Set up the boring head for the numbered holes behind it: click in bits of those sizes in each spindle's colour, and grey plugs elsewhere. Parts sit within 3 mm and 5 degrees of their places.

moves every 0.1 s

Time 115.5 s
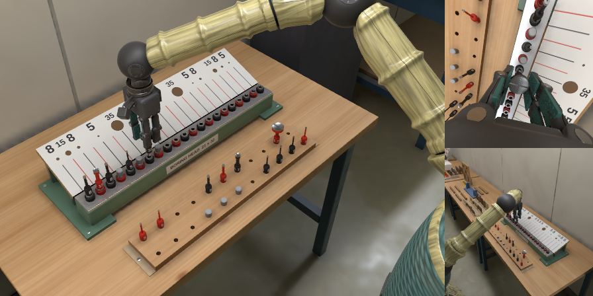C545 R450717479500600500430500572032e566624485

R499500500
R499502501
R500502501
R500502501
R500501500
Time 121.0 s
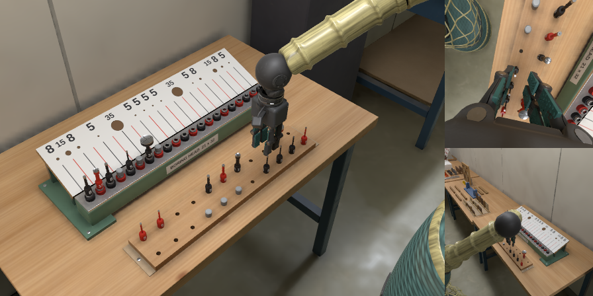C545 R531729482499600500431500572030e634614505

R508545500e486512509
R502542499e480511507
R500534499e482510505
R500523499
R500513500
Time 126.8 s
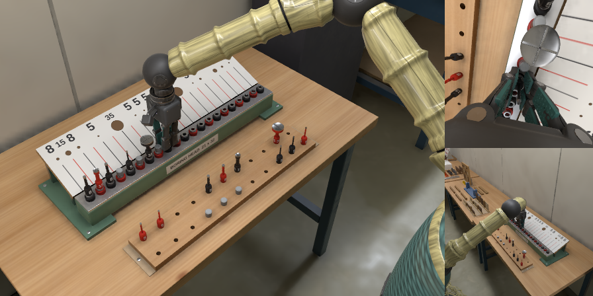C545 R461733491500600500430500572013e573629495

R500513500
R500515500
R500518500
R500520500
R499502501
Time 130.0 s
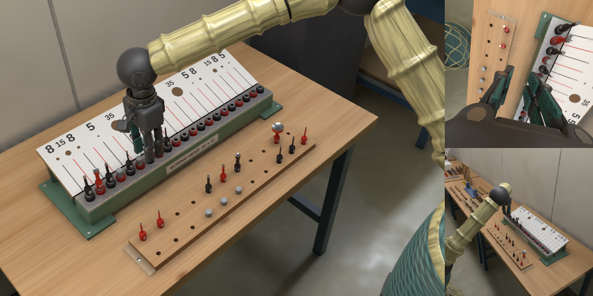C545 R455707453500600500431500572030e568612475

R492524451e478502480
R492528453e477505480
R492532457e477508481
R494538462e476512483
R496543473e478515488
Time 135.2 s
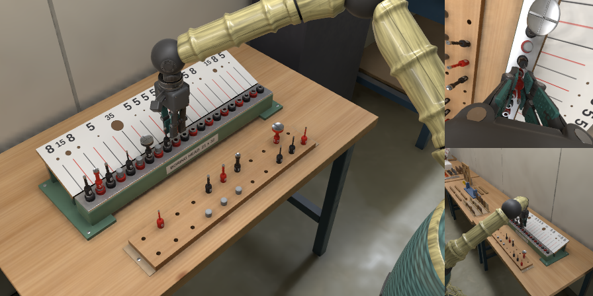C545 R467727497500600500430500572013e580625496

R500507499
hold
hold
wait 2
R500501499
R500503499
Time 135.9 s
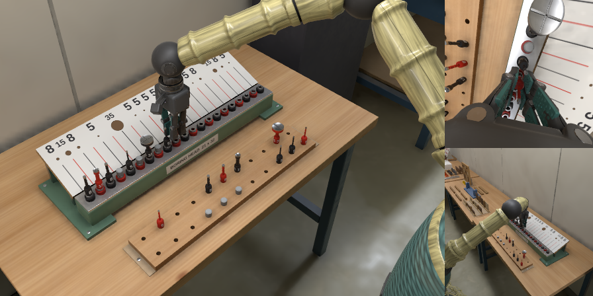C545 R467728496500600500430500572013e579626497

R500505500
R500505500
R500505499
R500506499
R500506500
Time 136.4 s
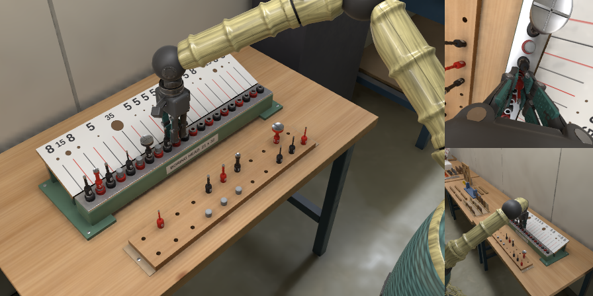C545 R467731496500600500430500572013e579627497

R500506500
R500507500
R500509500
R500510500
R500510500
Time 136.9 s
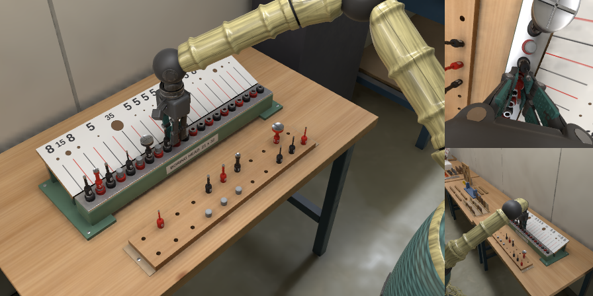C545 R467733496500600500430500572013e578627497

R500512500
R500514500
R500517500
R500519500
R498502501
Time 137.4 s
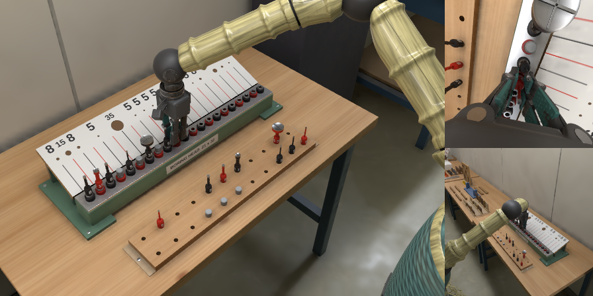C545 R467733496499600500430499572013e578627497

R499502500
hold
hold
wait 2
R500501500
R500500499
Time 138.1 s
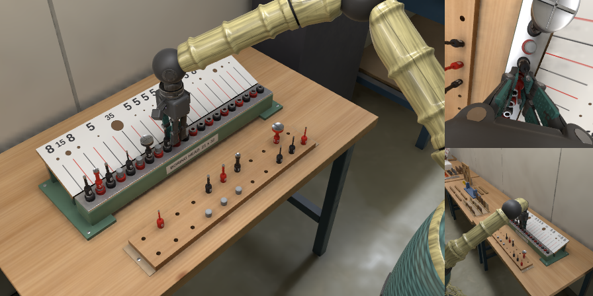C545 R467733496500600500430500572013e578627497

R500498499
hold
hold
R500498499500500500517
hold
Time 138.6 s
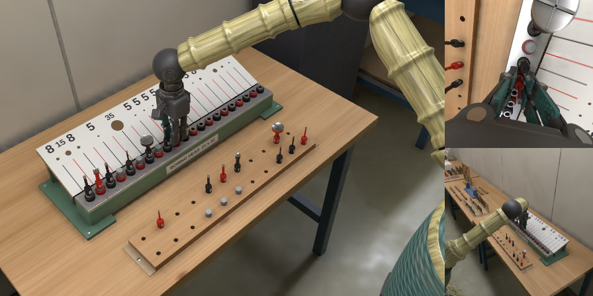C545 R467732496500600500430500572027e578627496

R500498500
hold
R500496500
R500488499
R500475499
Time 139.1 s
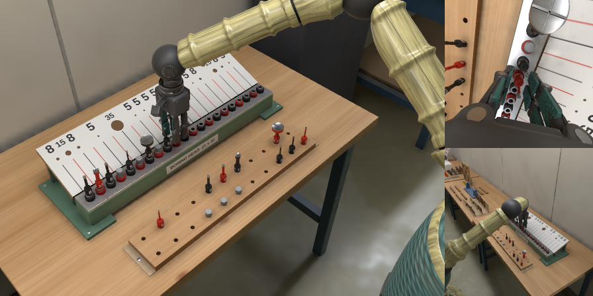C545 R467728496500600500430500572030e579625496

R500461499e510487497
R502454499
R504455500
R514463499
R529472498
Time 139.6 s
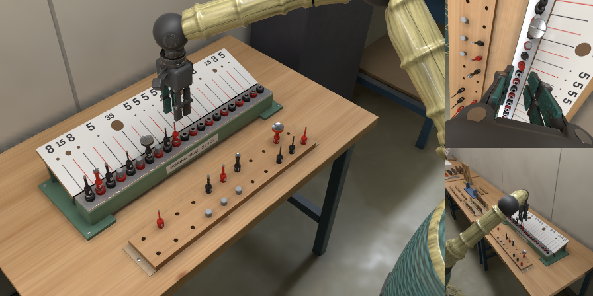C545 R471707496500600500430500572030e586617494

R543483498e542485509
R550492497e548489512
R552500496e549491512
R553505496e549494511
R554509496
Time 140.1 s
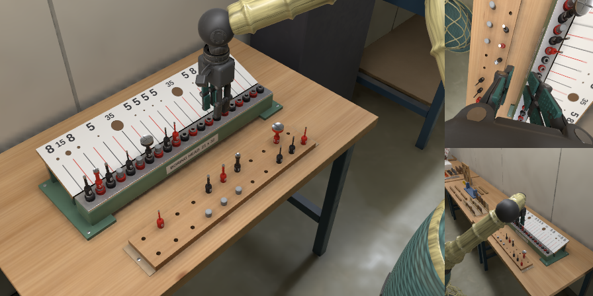C545 R499705494499600501430499572030e611610499

R553513496
R552516496
R551518497e545506511
R550521497e543510512
R549526497e540512510
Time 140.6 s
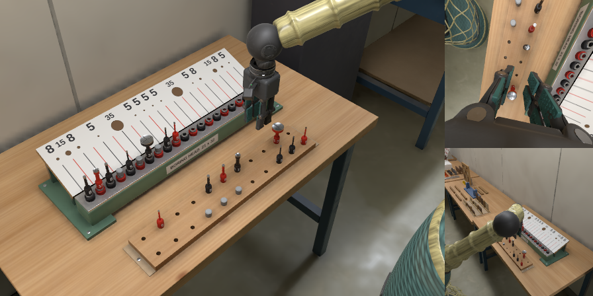C545 R527715493499600500431499572030e636612504

R544531496e534513509
R537535496
R527540498
R514545499e495513510
R504545499e485513511
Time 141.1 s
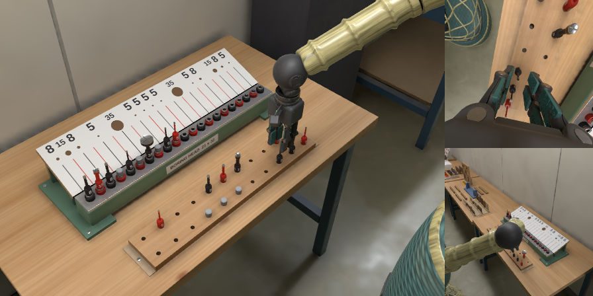C545 R541736492500600500430500572030e646619509

R500540500e482511509
R500529500
R500518499
R500509499
R500503499
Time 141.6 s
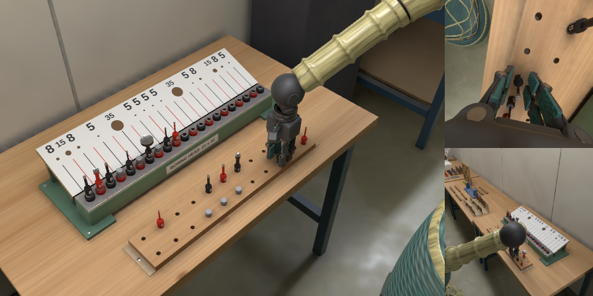C545 R541748492500600500430500572030e639623512

hold
hold
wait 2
R500503500
R500506500
R500506500
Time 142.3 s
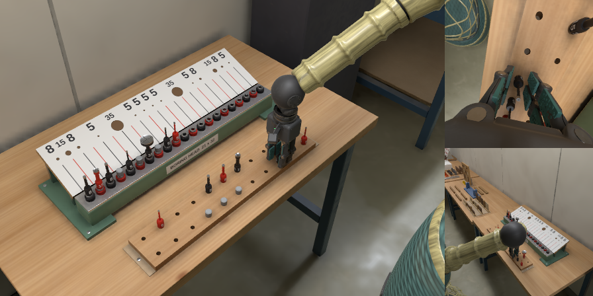C545 R541749492500600500430500572030e639623512

R500503499
R500501499
hold
R500500500500500500470
hold
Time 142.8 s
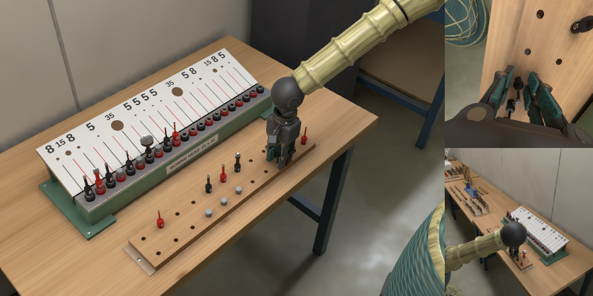C545 R541750492500600500430500572027e638623512

hold
hold
R500498499
R500491499
R499483500e510497498
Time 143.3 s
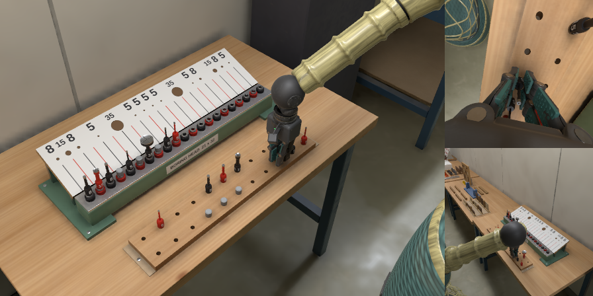C545 R542748492500600500430500572013e639623512

R498473500e513496497
R495467500
R481466502
R466469504
R455473506e468492494
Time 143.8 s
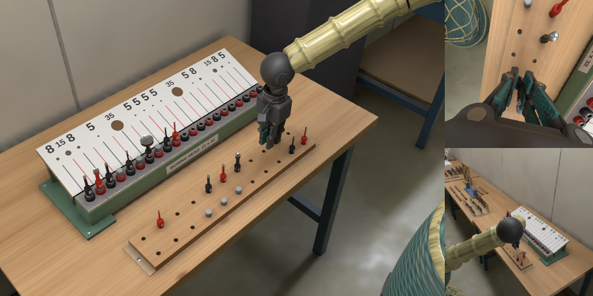C545 R531731493500600500430500572013e638618509

R451477507e463495495
R450481508e460497494
R448483507e458498492
R447486507e457500492
R447488508e456502492
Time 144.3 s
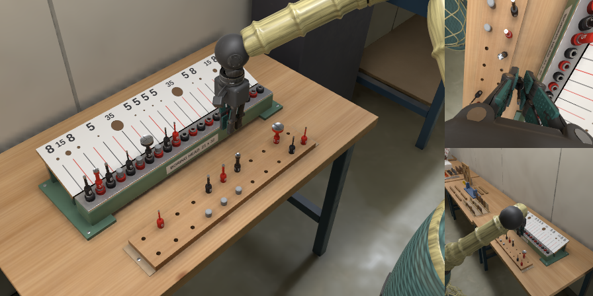C545 R503722497501600500430501572013e616616505

R447491508e455505492
R447493508e455508491
R448498508e456511491
R454503507e459513492
R467511505
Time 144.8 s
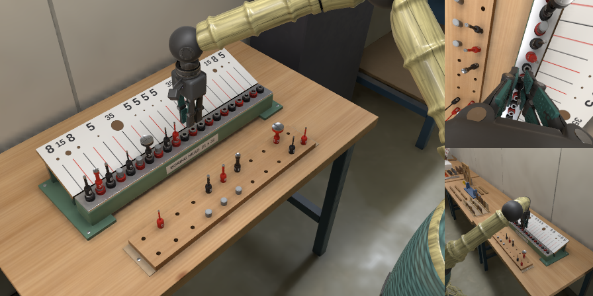C545 R476721501501600500430501572013e592621500

R481518503
R492517502
R498513501
R500506500
hold
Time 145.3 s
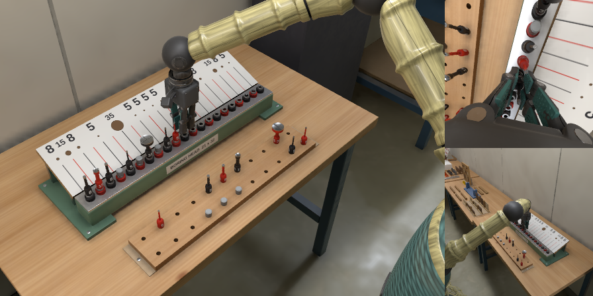C545 R473727502500600500430500572013e585625500

hold
R501500499
R500502499
R500504500
R500506500
R500506499
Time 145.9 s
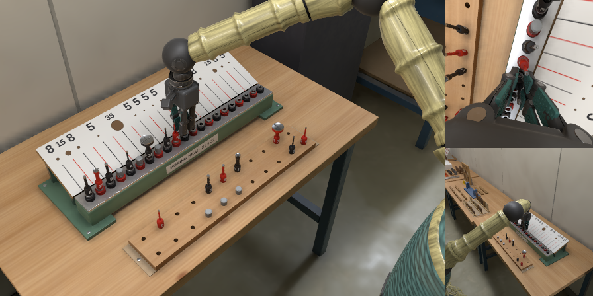C545 R473729502500600500430500572013e585626500

R500505499
R500505500
R500506500
R500507500
R500507500
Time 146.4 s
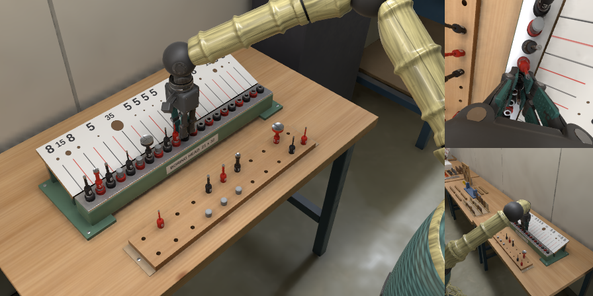C545 R473732502500600500430500572013e584627500

R500508500
R500510500
R500510500
R500511500
R500514500e498508503
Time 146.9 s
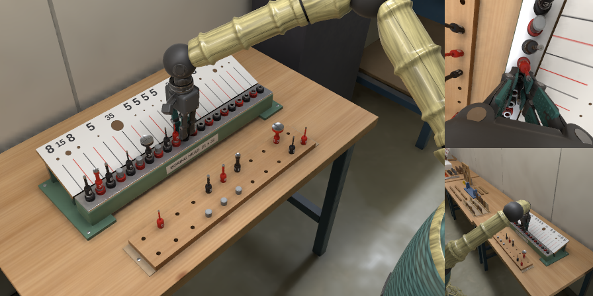C545 R473733502500600500430500572013e584627500

R500516500
R500519500
R500521500
R499502500
hold
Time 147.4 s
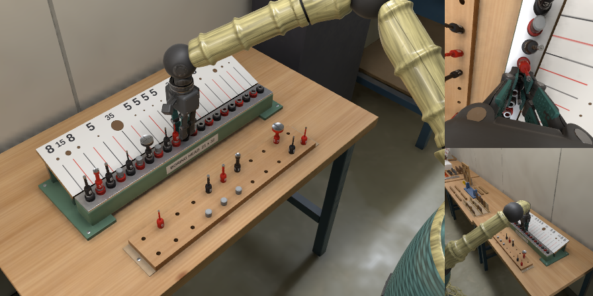C545 R473733502500600500430500572013e584627500

hold
hold
hold
hold
R500500499
R500498499
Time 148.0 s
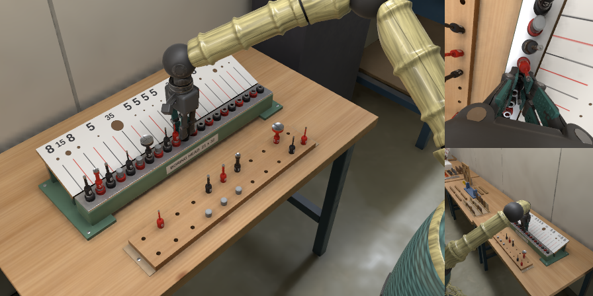C545 R473733502500600500430500572013e584627500

hold
R500497499
hold
hold
R500499499
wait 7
R500499499500500500517
hold
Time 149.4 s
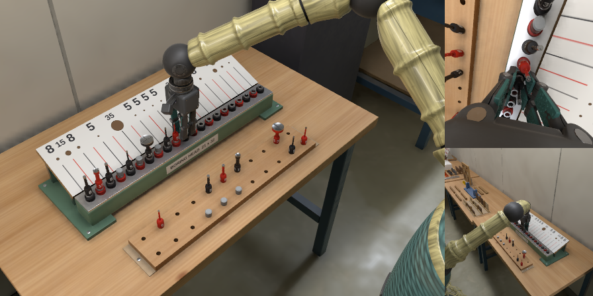C545 R473732502500600500430500572029e584627500

R500500500
hold
R500498500
R500490499
R501478499
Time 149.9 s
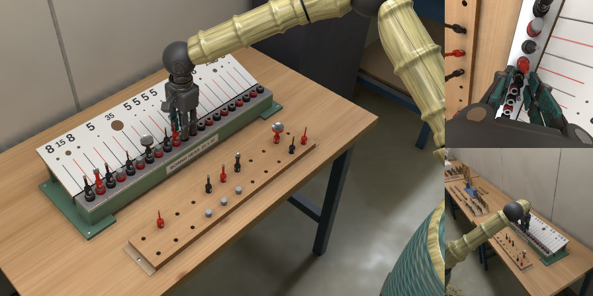C545 R473730502500600500430500572030e584626500

R501463499
R500452498e511484494
R498449492e509483492
R497454482
R494466466
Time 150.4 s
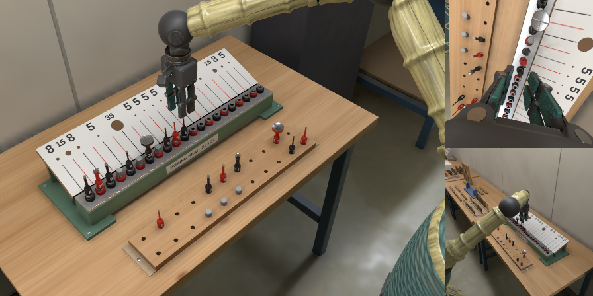C545 R472706496500600500430500572030e589617496

R491479454
R490492447e487488481
R490501446e485492482
R490509447e482494482
R490513447
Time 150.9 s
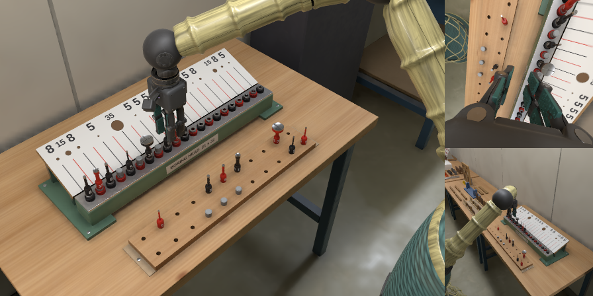C545 R467705468500600501430500572030e582610485

R490518447
R490522449
R491526452e476503483
R492531454
R492536459
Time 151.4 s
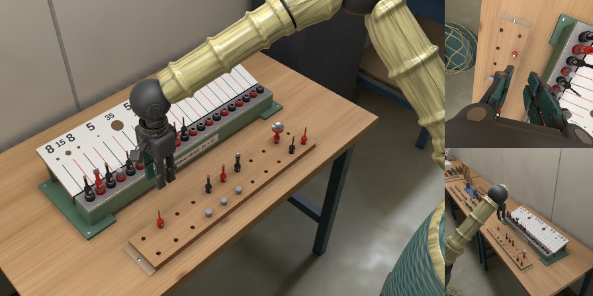C545 R462719442500600501430500572030e568610474

R493541466
R496546480
R498547492e481520500
R500543499
R501537500
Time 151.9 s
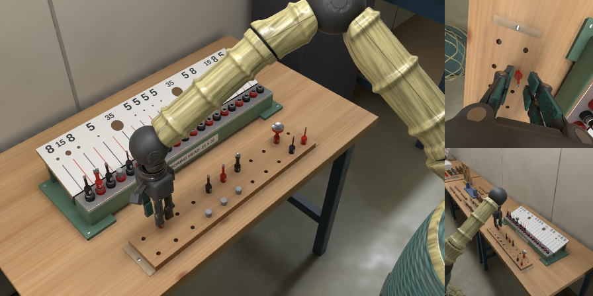C545 R460743435500600500430500572030e556619470

R500524499
R500514499
R500506501
hold
hold
hold
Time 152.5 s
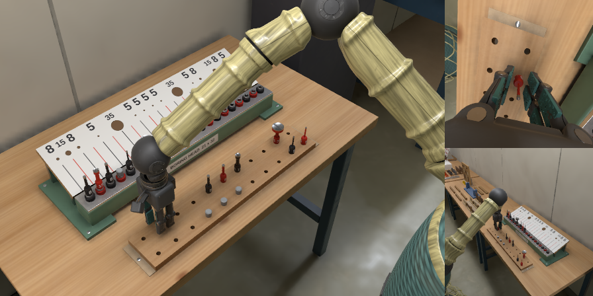C545 R460749435500600500430500572030e553622469

R500502500
R501504500
R501504499
R500503499
hold
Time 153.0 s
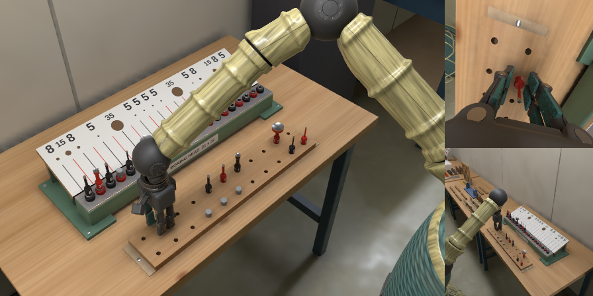C545 R461750434500600500430500572030e552622469

hold
R500500500500500500470
hold
hold
hold
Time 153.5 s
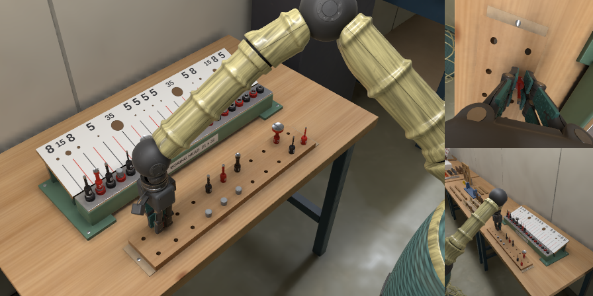C545 R461750435500600500430500572013e552622469

R500498500
R500492500
R500483500
R501469501e513488504
R501457504e519484506
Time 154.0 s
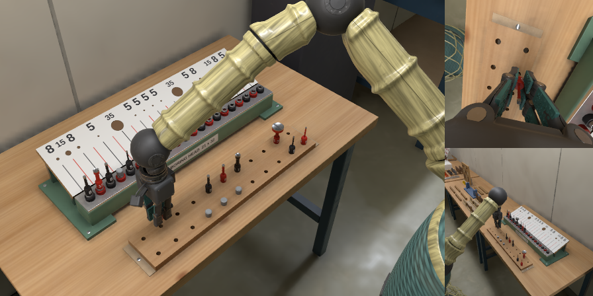C545 R461740435500600500430500572013e556619470

R504453513
R506455522
R508460531
R509465538
R510471542e528496522
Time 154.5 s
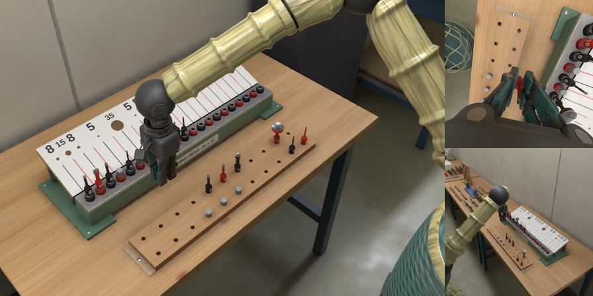C545 R464719450500600500430500572013e570611476

R511475545
R512479547
R512481547
R512483548e523504520
R512486549
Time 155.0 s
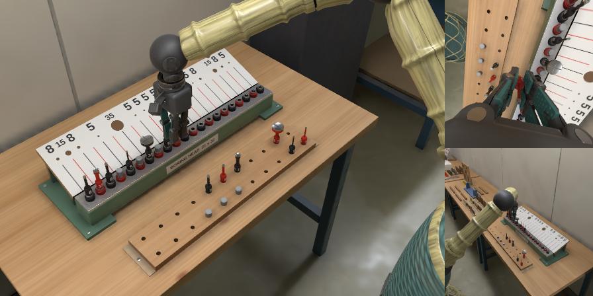C545 R471708476500600500430500572013e584611487

R513491551
R512493550
R512496549e517510518
R512501547e514512518
R510509538
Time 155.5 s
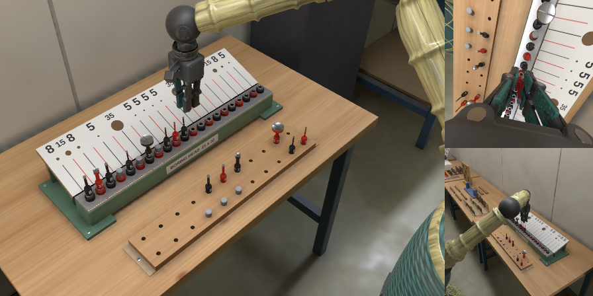C545 R478706502500600500430500572013e593616497

R506516526
R502525512
R501533503
R500536500
R500532500e494513506
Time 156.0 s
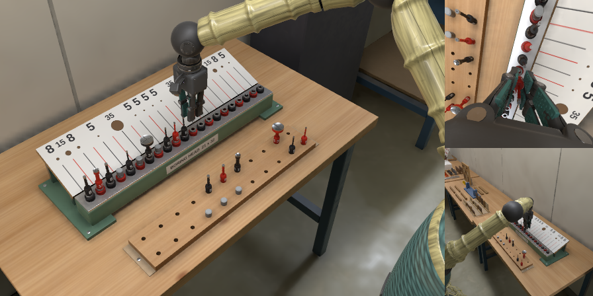C545 R479722507500600500430500572013e592622501

R500523499e496511506
R500514499
R500505499
hold
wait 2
R500501500
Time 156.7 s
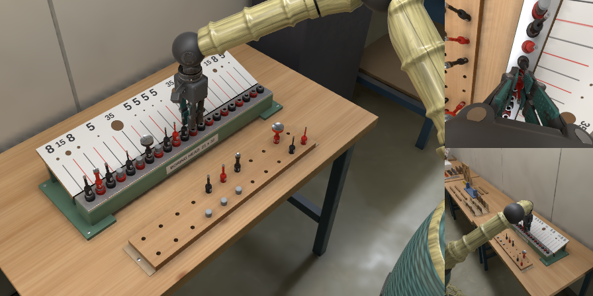C545 R479728507500600500430500572013e591625502

R500503500
R500505500
R500506499
R500506499
R500505500
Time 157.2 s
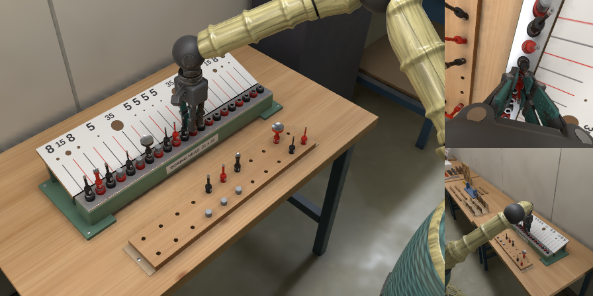C545 R479730507500600500430500572013e590626503

R500506500
R500507500
R500507500
R500509500
R500510500
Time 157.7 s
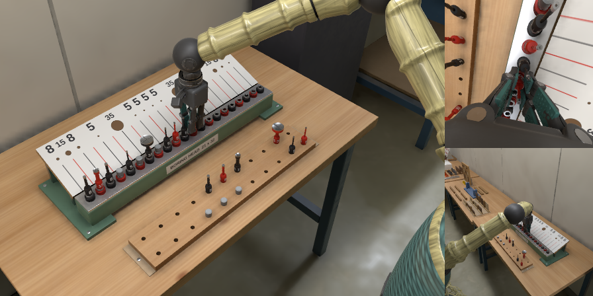C545 R479732507500600500430500572013e589627503

R500510500
R500512500
R500515500
R500517500
R500520500
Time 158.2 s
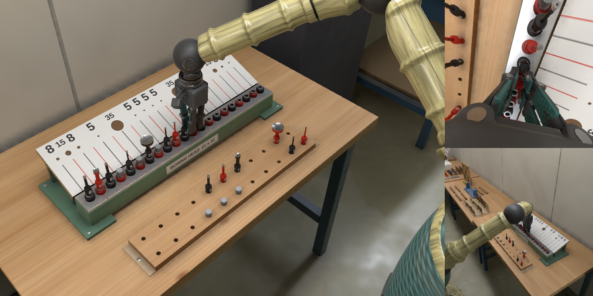C545 R479732507500600500430499572013e589627503

R499502501
hold
hold
R499502500
hold
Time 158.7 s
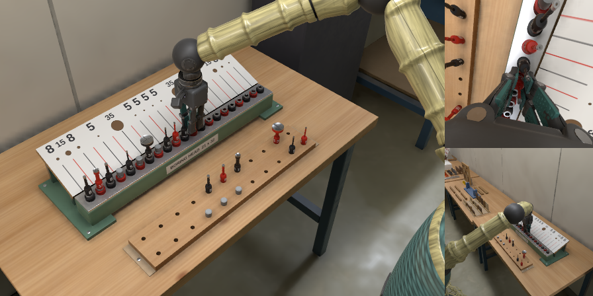C545 R479732507500600500430500572013e589626503

hold
R500500500
R500498500
hold
hold
R500498499500500500517
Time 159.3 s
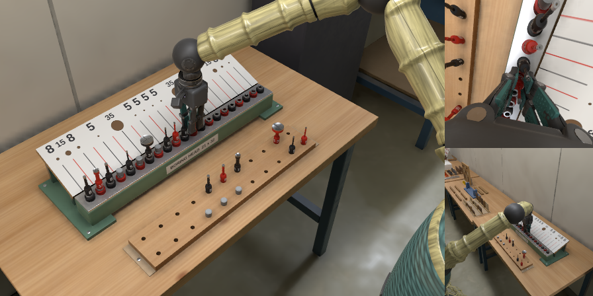C545 R479732507500600500430500572013e589626503

hold
hold
hold
R500496500
R500487500
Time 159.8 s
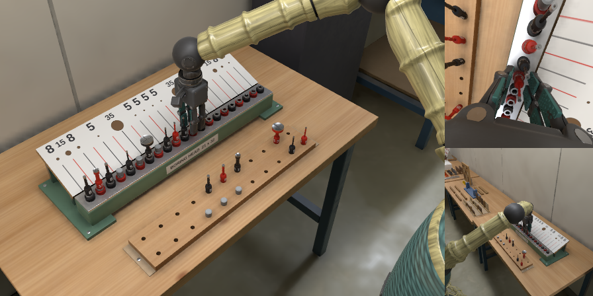C545 R479731508500600500430500572030e590626502

R500473499
R500460499e510487496
R500456499e511486495
R501462498e508487494
R502474487e507487493
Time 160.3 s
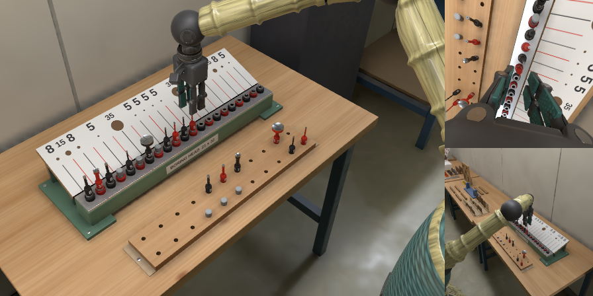C545 R479711507500600500430500572030e594619500

R505486471e506486492
R508497457e504485490
R510506449e502486489
R510514446e498488488
R510518447e495490488
